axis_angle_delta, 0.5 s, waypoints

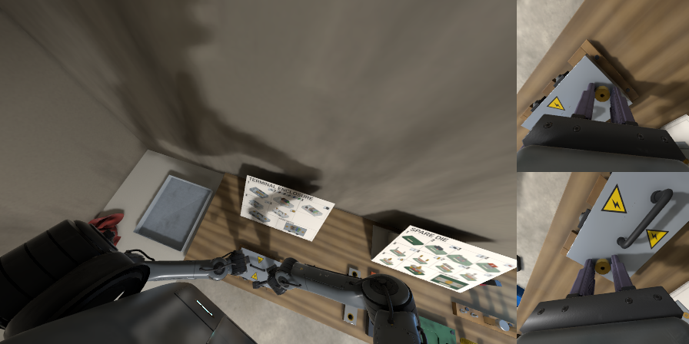R 174 -81 52, 0 0 -100, 49 87 0, 32. L 131 84 52, 0 1 -100, 63 78 0, 30. Base. Camera 210 35 1018, 35 24 -90, 57 -82 0

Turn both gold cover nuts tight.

right position: 0.0 0.0 0.0; rotation: 0.05 -0.07 -1.00 5.5; gripper: 0.0
left position: -0.1 -0.1 0.1; rotation: -0.08 -0.05 -1.00 5.4; gripper: 0.0
base: 0.0 0.0 0.0
